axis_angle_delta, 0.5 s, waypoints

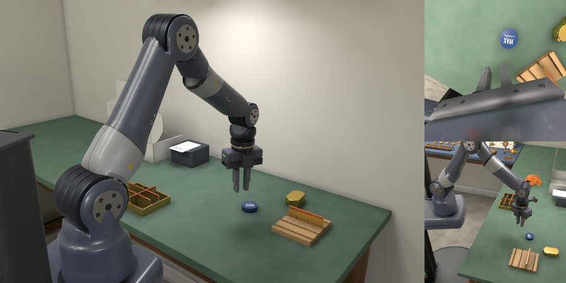R 502 -188 925, 0 0 -100, 65 -76 0, 20. Base. Camera -490 -441 1412, 89 31 -32, 33 -94 0

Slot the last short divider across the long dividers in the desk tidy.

position: 1.6 -18.4 -1.6; rotation: -0.01 0.00 1.00 28.6
base: 0.0 0.0 0.0
